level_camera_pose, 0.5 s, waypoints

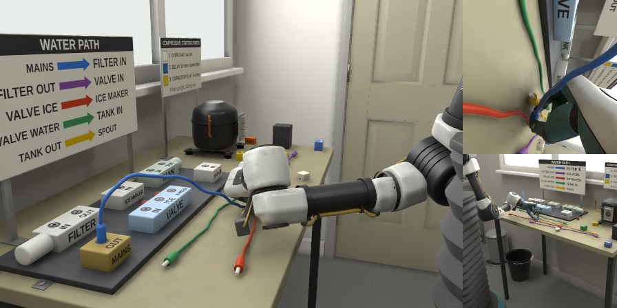R 57 335 841, 46 61 64, -81 0 58, 2, tips 14 33 124, 16 57 126, 7 44 64, -10 41 57, -22 41 52. Base. Camera 353, 0 26 97, 100 0 0
R514584460546561564419500558002t500500500i500500500m500500500r500500500l500500500 B500500500

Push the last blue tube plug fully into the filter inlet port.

R503575455538574556417501555000t502512496i502487495m500501499r500502499l500501499
